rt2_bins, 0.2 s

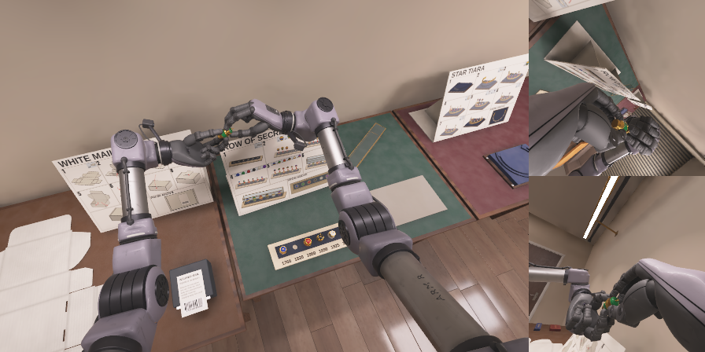R 659 -62 380, 3 93 -36, 35 33 88, 12, tips 15 34 124, 22 61 125, 5 59 125, -12 43 56, -28 40 51. L 660 -32 369, -3 -92 38, -12 38 92, 13, tips 15 -34 123, 22 -63 125, 5 -61 124, -11 -40 60, -27 -37 54. Base. Head -17 60. Camera 224 -20 877, 48 -15 -87, -30 -96 0

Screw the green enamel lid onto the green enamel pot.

0 128 128 127 128 157 114 255 128 128 128 128 128 128 128 128 128 128 128 128 128 128 128 128 128 128 127 108 139 255 127 134 131 128 124 129 128 125 129 128 128 127 128 127 128 128 128 128 128 128
